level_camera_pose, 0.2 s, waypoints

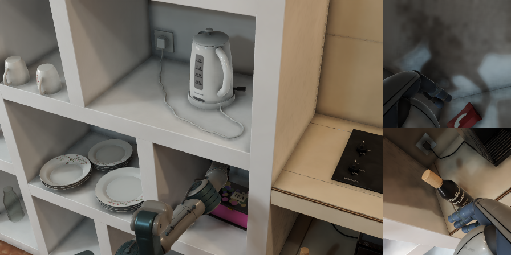R 239 1259 959, -74 24 63, 65 50 57, 93, tips 15 -10 122, 21 103 119, 4 105 123, -13 105 119, -28 101 98. L 84 1307 1587, -7 100 5, 4 6 -100, 63, tips 15 -8 122, 24 -87 123, 7 -87 123, -8 -31 79, -18 -32 70. Camera 1360, -2 56 83, 100 3 0
R560815490426524563565550557093t500500500i500500500m500500500r500500500l500500500 L521827647493600505504506400063t500500500i500500500m500500500r500500500l500500500

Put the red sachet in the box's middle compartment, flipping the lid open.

L521829648493600502506503400061t500497500i500502500m500503500
